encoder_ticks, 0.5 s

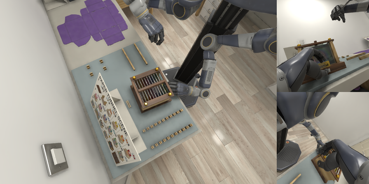R joints 106 68 -57 121 131 -107 -52, 225 -283 269, 2 13 -99, 16 98 13, 26, tips 15 26 124, 24 67 126, 6 67 125, -10 40 66, -21 39 59. L joints 78 -45 -45 86 63 -93 -106, 331 -127 49, 19 -88 -43, -40 34 -85, 30, tips 15 -25 125, 23 -69 125, 6 -70 126, -10 -40 66, -21 -39 60. Torso joints 572. Base. Camera 684 -125 813, -28 -17 -94, -48 88 -1
3257,2825,1398,3424,3536,831,1461,26,15,26,124,24,67,126,6,67,125,-10,40,66,-21,39,59,2936,1540,1535,3024,2766,988,840,30,15,-25,125,23,-69,125,6,-70,126,-10,-40,66,-21,-39,60,572,0,0,2048

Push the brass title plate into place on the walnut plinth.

3256,2825,1398,3424,3536,831,1461,26,15,26,125,24,67,126,6,67,125,-10,40,66,-21,40,58,2930,1541,1544,3028,2769,984,840,29,15,-25,125,23,-69,125,6,-69,125,-10,-40,67,-21,-39,60,572,0,0,2048
